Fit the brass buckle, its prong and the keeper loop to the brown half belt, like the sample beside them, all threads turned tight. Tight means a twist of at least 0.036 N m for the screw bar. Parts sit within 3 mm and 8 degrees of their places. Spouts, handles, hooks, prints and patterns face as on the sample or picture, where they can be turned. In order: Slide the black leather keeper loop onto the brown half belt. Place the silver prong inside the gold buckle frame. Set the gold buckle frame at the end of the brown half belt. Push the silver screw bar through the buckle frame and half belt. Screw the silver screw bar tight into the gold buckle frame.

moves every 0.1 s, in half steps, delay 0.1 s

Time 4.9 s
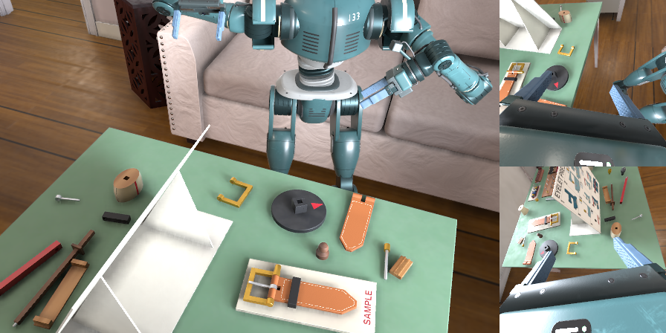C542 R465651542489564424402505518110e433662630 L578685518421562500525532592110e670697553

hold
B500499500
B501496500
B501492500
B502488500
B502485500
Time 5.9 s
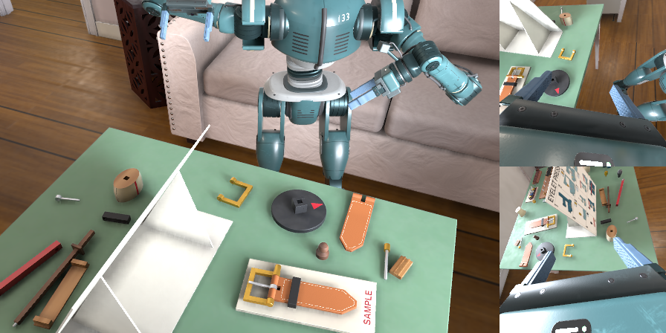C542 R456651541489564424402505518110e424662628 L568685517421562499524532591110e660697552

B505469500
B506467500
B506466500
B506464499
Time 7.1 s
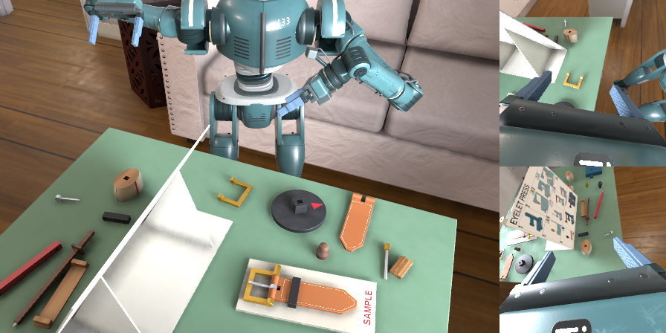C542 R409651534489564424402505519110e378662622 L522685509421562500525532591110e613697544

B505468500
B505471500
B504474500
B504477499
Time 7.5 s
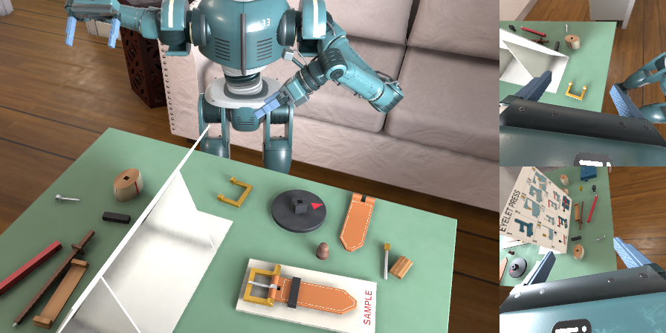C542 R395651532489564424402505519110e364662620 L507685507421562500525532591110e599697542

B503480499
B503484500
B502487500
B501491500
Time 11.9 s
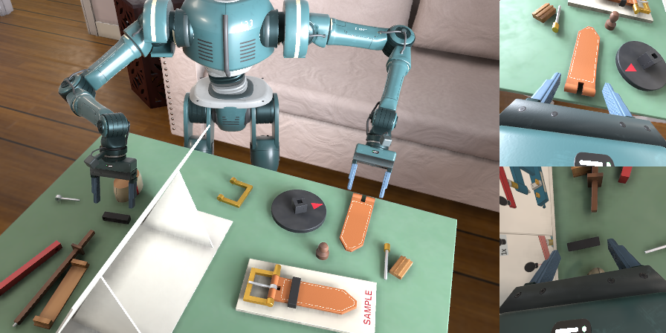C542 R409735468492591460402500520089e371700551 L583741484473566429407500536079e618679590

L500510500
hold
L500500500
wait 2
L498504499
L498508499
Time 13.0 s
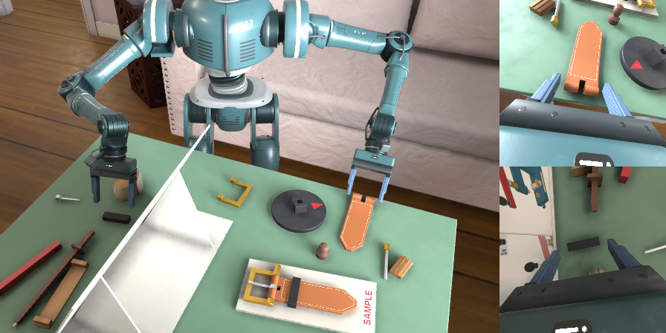C542 R409735468492591460402500520089e371700551 L583745483473566429407500536079e617684590

L498510499
L500510500
L501510498
L499512497502502501500
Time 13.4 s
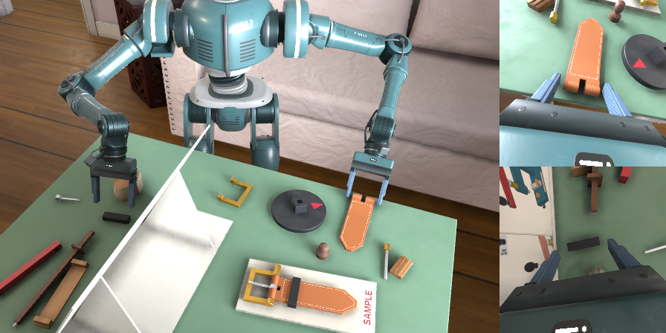C542 R409735468492591460402500520089e371700551 L582748483473565429407500536079e617686590

L500500500502500501500
hold
L500500500500500500500
hold
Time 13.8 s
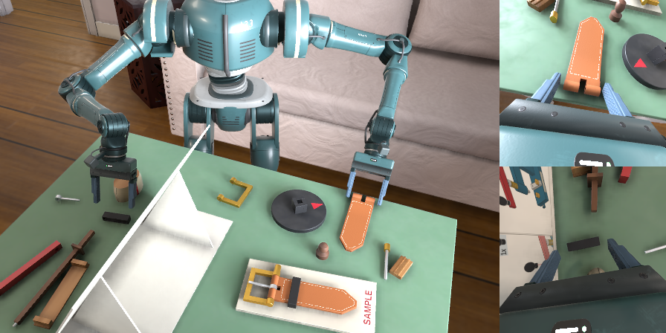C542 R409735468492591460402500520089e371700551 L583748483473566430407500536079e617686590

hold
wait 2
L500498500500502500497
hold
L500500500500500500497
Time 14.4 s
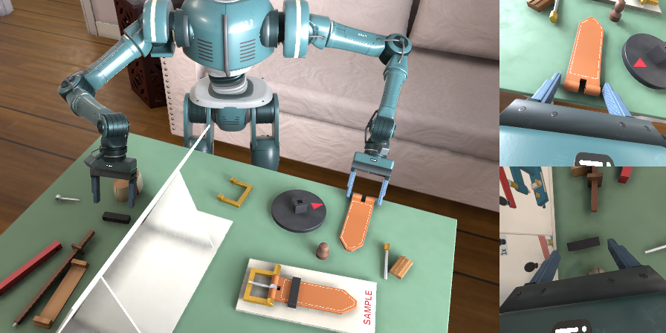C542 R409735468492591460402500520089e371700551 L583747483473566430407500537076e617686590

L500500500
L500500500500500500497
hold
L500500500500500500497
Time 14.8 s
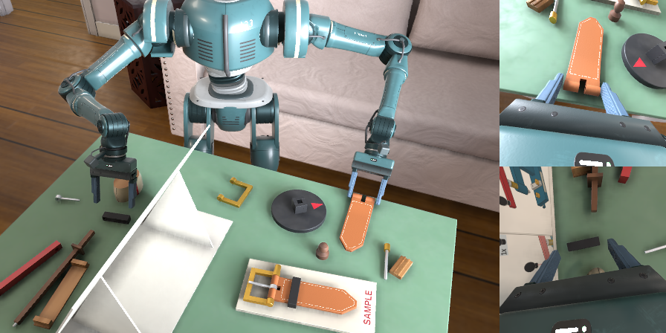C542 R409735468492591460402500520089e371700551 L583747483472566430407500537070e617686590

hold
L500500500500500500497
hold
L500500500500500500497
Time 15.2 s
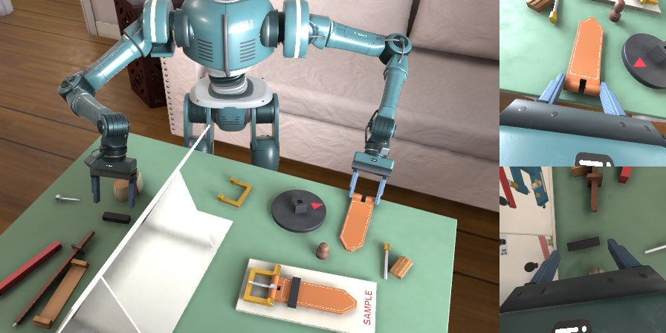C542 R409735468492591460402500520089e371700551 L583747483472566430407500537064e617686590

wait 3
R500502500
R499506497
R500510496
R500510496
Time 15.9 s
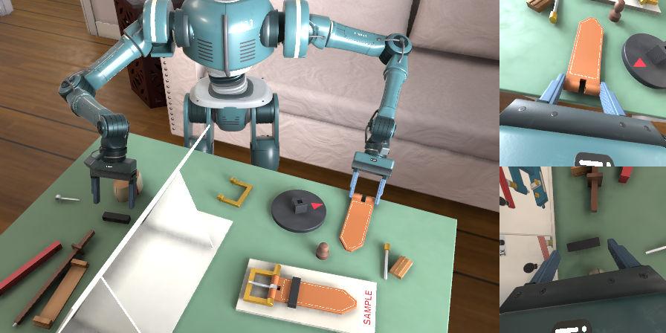C542 R409735468492591460402500520089e371700551 L583747483473566430407500537063e617686590

R500510496
R500510496
R501510496
R501510496
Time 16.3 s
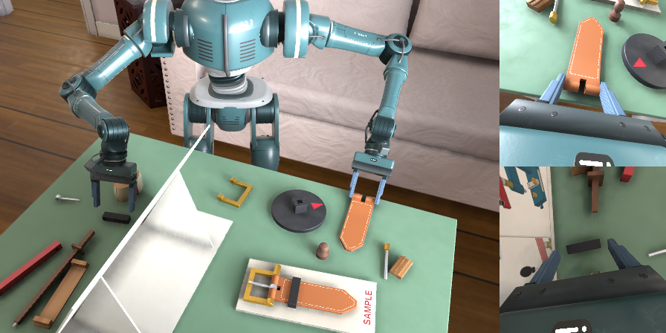C542 R409738467492591460402500520089e372701551 L583747483473566430407500537063e617686590

R501510498
R501510498
R501510498
R501510498
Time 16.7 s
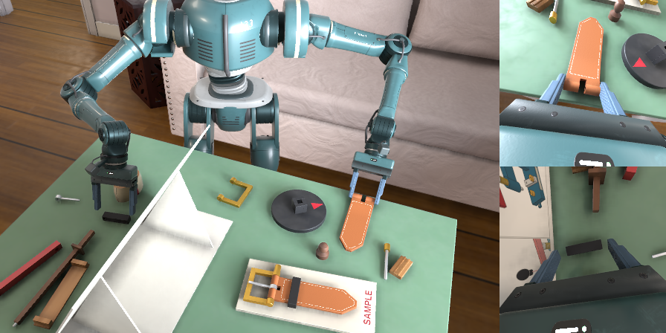C542 R409740466492591460402500520089e372702551 L583747483473566430407500537063e617686590

R500510500
R500510500
R500510500
R500510500
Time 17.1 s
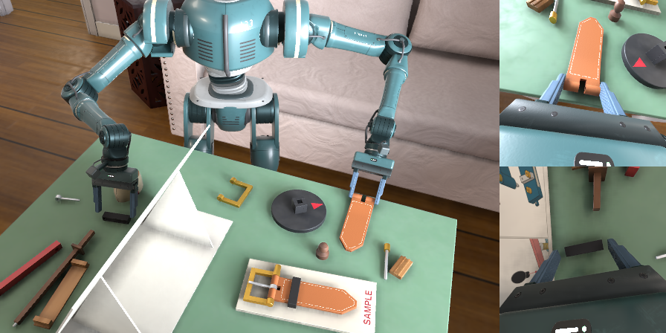C542 R409742466492591460402500520089e373703551 L583747483472566430407500537063e617686590

R500510500
R502510501
R502510501
R500510500
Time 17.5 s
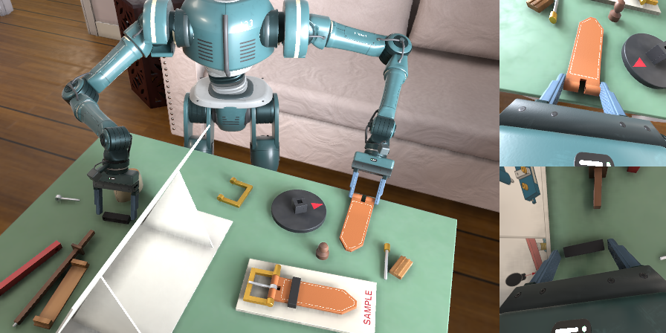C542 R410744466492591460402500520089e373703551 L583747483472566430407500537063e617686590

R500510500
R502510501
R501510503
R499510502
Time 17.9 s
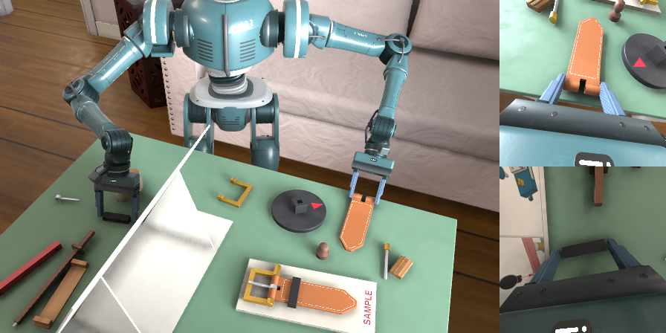C542 R410747466492591460402500520089e373704551 L583747483472566430407500537063e617686590

R500510500
R500500500
hold
hold
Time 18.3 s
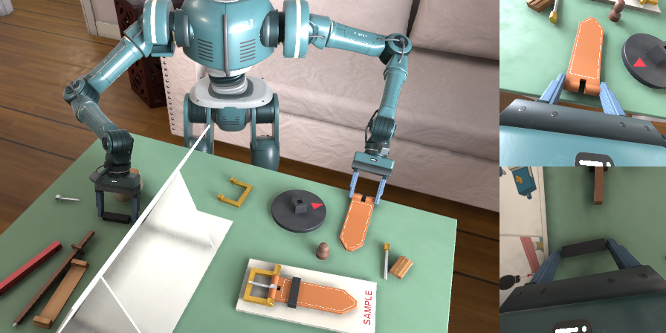C542 R410747467492591460402500520089e373704552 L583747483472566430407500537063e617686590

hold
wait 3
R498498499500498500497
hold
R500498500500500500497
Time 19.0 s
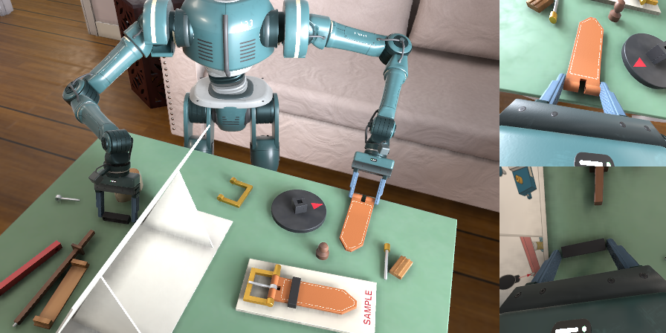C542 R409747466492591460402500519086e373704552 L583747483472566430407500537063e617686590

hold
R501500498500500500497
hold
R500500500500500500497
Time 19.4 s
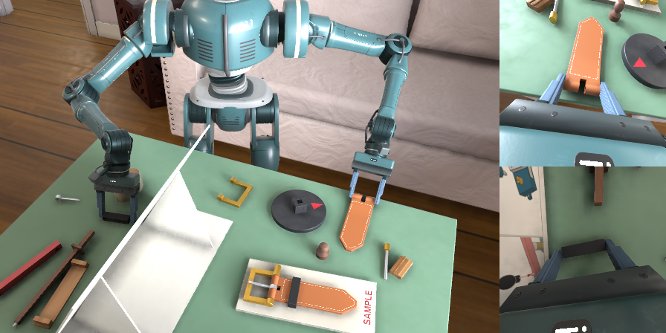C542 R410747466492591460402500519080e373704552 L583747483472566430407500537063e617686590

hold
R500500500500500500497
hold
R500500500500500500497
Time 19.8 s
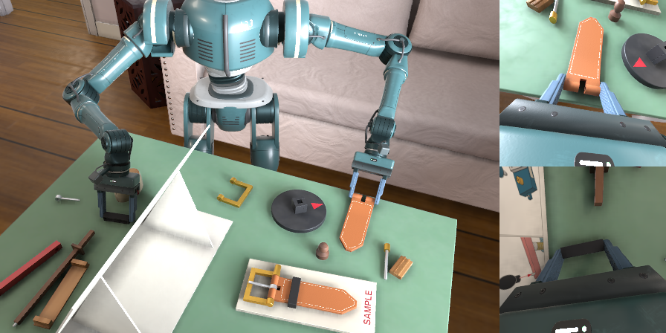C542 R410747466492591460402500519074e373704552 L583747483472566430407500537063e617686590

hold
hold
R500500500500500500497
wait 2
R500484500 L500482500
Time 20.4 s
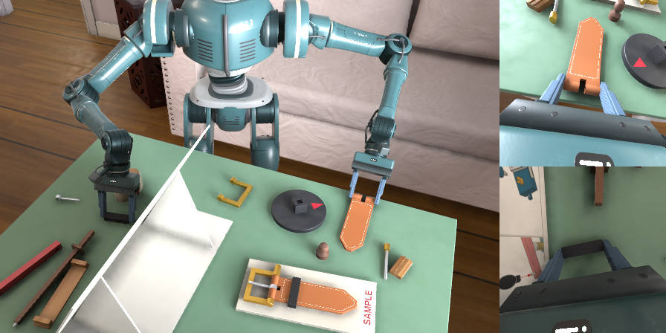C542 R410747466492591460402500519072e373704552 L583747483472566430407500537063e617686590

R500462500 L500458500
R500434500 L500428500
R502418505500496500500 L497408501500502500500
R509418516500486500500 L492402505
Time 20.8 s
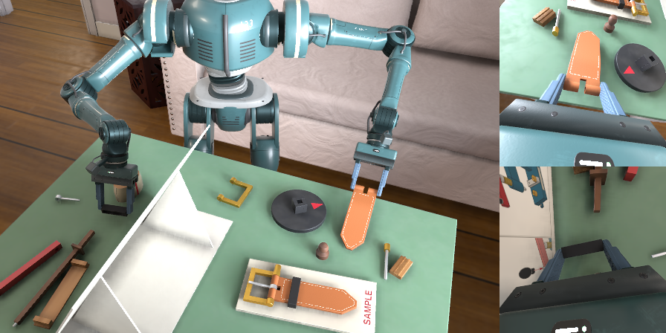C542 R410736466492591460402500519071e372702550 L583736483473566430407500537063e618679590

R516432532500474500500 L479408511499506502500
R525454548498462499500 L451436524496524505500
R534472559498452499500 L426464534492542510500
R537480567498448499500 L407484545491550514500
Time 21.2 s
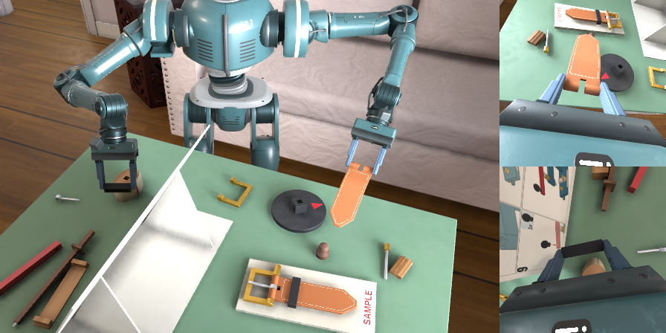C542 R414723475502591458400500495071e368696552 L575719487462564433412499548063e618664592

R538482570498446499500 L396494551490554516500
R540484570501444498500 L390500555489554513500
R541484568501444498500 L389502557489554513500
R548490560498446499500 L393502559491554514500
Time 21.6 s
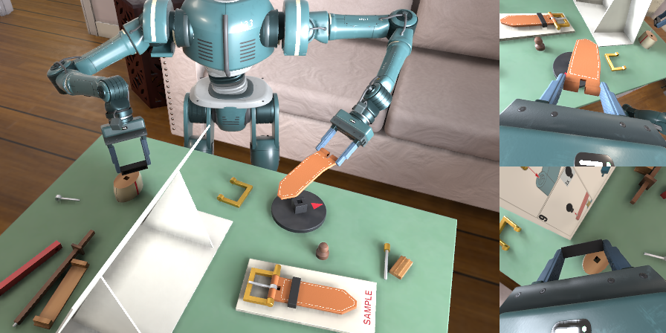C542 R423719490519590462410500455071e362693561 L552718498432554450438496579063e618667592

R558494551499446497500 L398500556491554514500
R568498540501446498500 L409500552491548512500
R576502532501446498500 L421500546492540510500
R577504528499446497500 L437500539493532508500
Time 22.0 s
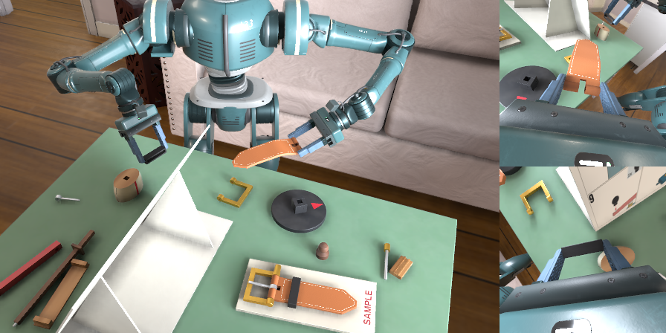C542 R436718500534590472436500423071e361693562 L531718510413544476472497596063e617681587

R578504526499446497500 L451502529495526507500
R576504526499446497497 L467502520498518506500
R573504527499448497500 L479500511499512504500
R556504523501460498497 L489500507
